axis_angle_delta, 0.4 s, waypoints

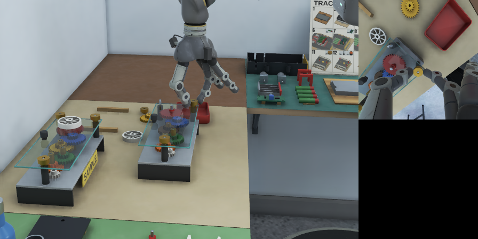R 529 85 116, 0 0 -100, -74 -68 0, 24, tips 0 -25 176, 30 119 162, 0 22 178, -30 122 159. Base. Camera 400 1452 603, 11 -92 -37, -99 -13 1

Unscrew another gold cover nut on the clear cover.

position: 0.0 0.0 0.0; rotation: 0.00 0.00 1.00 21.6; gripper: 0.7; thumb: 0.0 0.6 -0.2; index: 0.0 0.2 -0.2; middle: 0.0 -0.6 -0.2; ring: 0.0 -0.1 0.1
base: 0.0 0.0 0.0
